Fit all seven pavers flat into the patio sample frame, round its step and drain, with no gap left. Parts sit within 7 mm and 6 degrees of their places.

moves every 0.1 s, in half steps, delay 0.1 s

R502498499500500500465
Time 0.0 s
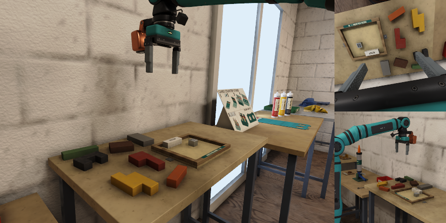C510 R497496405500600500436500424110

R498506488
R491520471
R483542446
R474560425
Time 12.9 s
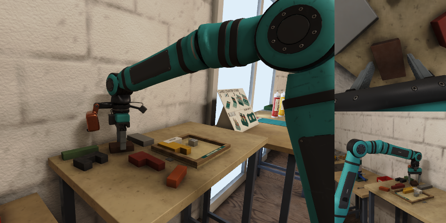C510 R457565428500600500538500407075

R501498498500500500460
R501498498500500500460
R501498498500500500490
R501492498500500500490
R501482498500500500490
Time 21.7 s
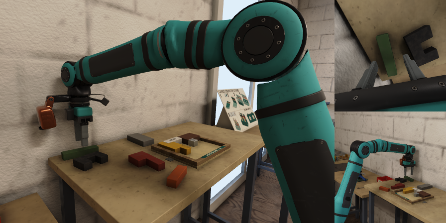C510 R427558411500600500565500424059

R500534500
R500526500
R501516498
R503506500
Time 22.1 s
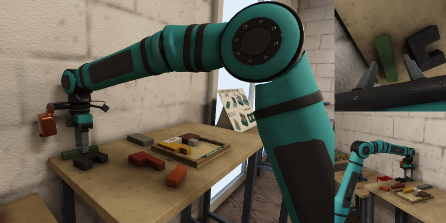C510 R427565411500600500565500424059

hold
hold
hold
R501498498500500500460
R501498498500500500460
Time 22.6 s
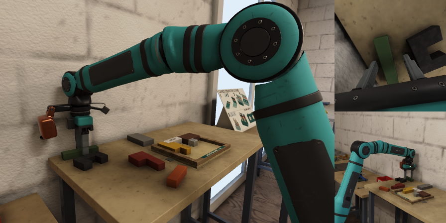C510 R427565411500600500565500424059

R501498498500500500460
R503498500500500500469
R503496500
R503486500
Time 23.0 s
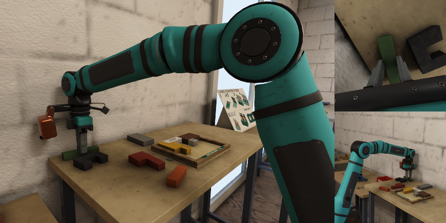C510 R427565411500600500565500424028

R503474500
R501456498
R507444498
R524440500
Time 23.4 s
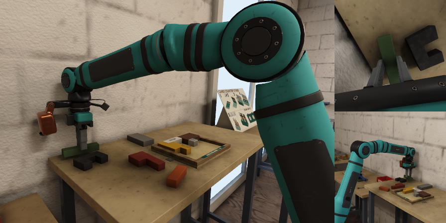C510 R427560411500600500565500424028

R550442500500498500500
R581458501
R606474499500496500500
R622488500
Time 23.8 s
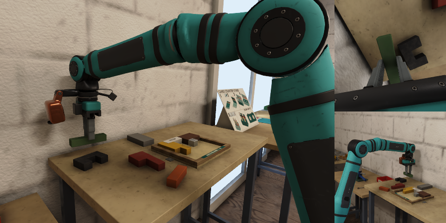C510 R436552411500600500566500425028

R626494502500496500500
R626496503500496500500
R626496500500496500500
R627496500500496500500
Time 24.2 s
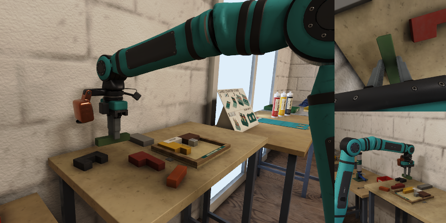C510 R461552411499600500568500427028

R626496499501496499500
R626498500501496499500
R624498500501496499500
R624496500500496500500
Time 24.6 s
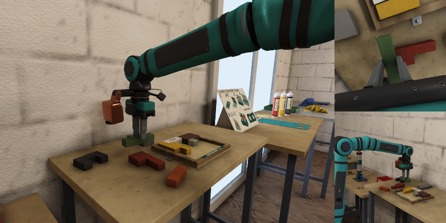C510 R480552412499600500570501428028

R626496500499496499500
R626496501499496499500
R624498500
R624496501501496499500
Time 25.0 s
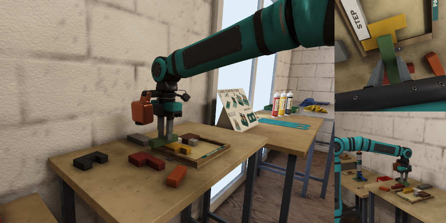C510 R502552412499600500572500430028

R623498500501496499500
R619500499501496499500
R608506500501496499500
R583514501
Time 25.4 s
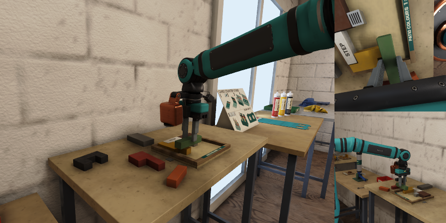C510 R523552412499600500573501432028

R558518501
R530516500499498499500
R513506499
hold
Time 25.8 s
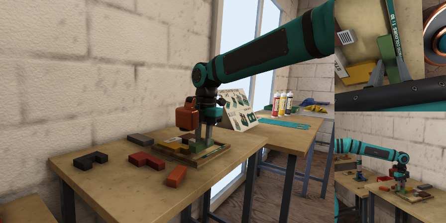C510 R533556412500600500574500433028

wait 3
R500496497
R497496497
hold
hold
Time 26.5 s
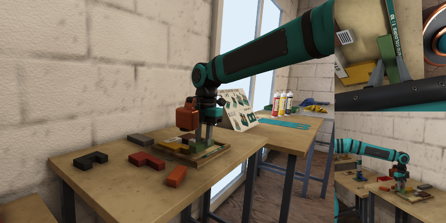C510 R533556412500600500574500433028

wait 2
R501502499
R501506499
R501510499
R501510499
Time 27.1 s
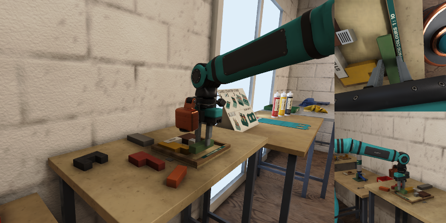C510 R533556412500600500574500433028

R502510496
R502512496
R502512496
R500512497
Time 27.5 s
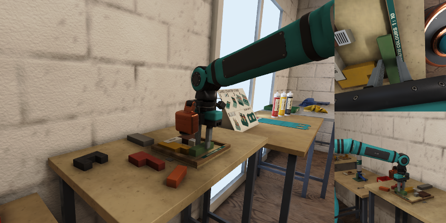C510 R533559412500600500574500433028

R500510497
R500510497
R502510496
R502510496
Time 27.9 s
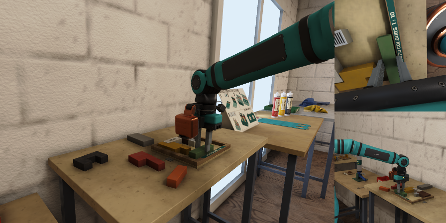C510 R533561412500600500574500433028

R502508496
hold
hold
hold
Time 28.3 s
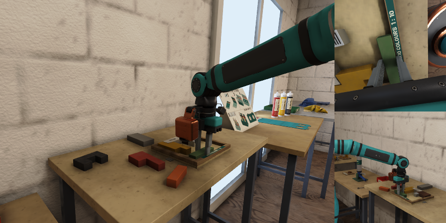C510 R533563411500600500574500433029

R500500500500500500510
hold
hold
hold
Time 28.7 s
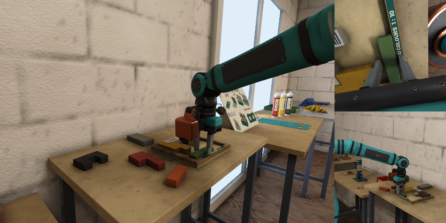C510 R533563411500600500574500433038

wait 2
R501480499
R500462497501502501540
R488452495501510501540
R469454490500520500540
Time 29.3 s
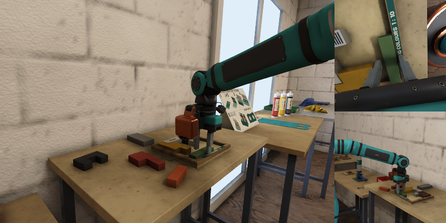C510 R533561412500600500574500433049

R435464486500534500535
R405476482500542500500
R384486479500548500500
R378494478500550500500
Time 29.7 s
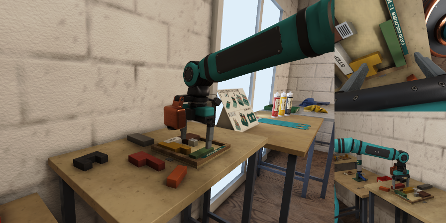C510 R523554410500600500561500421105

R376496477500550500500
R376500477499550502500
R377498476501550503500
R376500478501550503500
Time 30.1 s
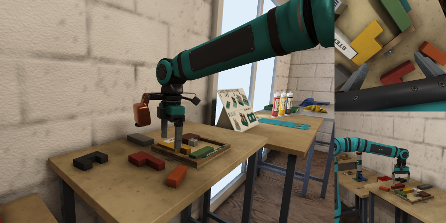C510 R499554406501600500531500405105

R378498476501550502500
R376498477500550502500
R378498477500552502500
R377498479500552502500
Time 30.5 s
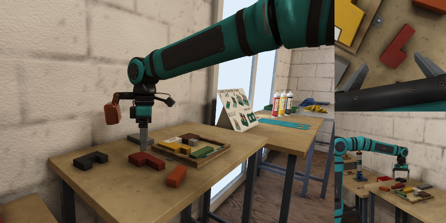C510 R480554402500600501504501400105

R377498479500550502500
R379500478500550502500
R385502478500550502500
R397506479501548502500
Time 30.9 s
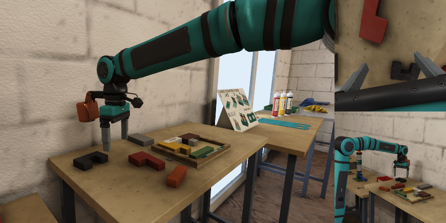C510 R458554399500600501473501404105

R420514485499542503500
R445520490498532501500
R472518495498520501500
hold
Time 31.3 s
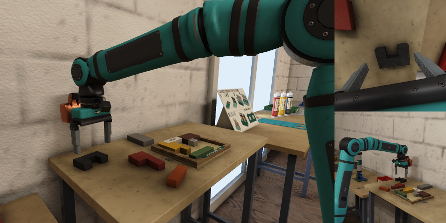C510 R442556396500600500448500414105

hold
hold
hold
hold
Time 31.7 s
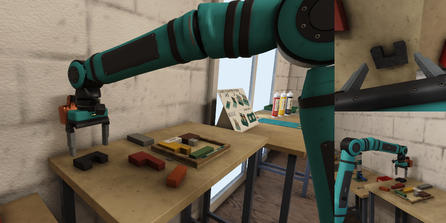C510 R440558395500600500445500416105

hold
R503498501
hold
hold
R503496501
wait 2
R502510499
R500524500
R500536500
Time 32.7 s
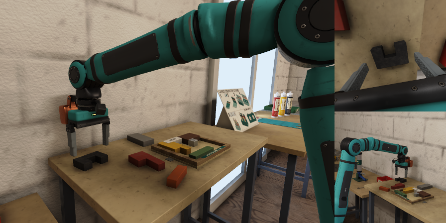C510 R441558396500600500445500416105

R501536502
R503526501
R503514501
R503506498
